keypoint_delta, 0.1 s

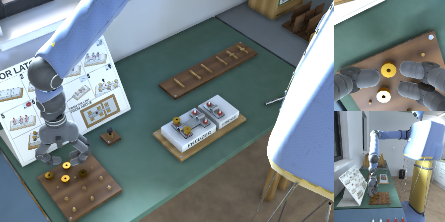R -303 1066 845, 0 100 0, 98 0 20, 24, tips 0 -24 159, 15 23 160, -15 23 160. Base. Camera 1111, 1 71 71, 100 -1 0

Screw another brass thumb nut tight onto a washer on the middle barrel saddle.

R499509499500499502501499498t500500500i500500500m500500500 B500500500
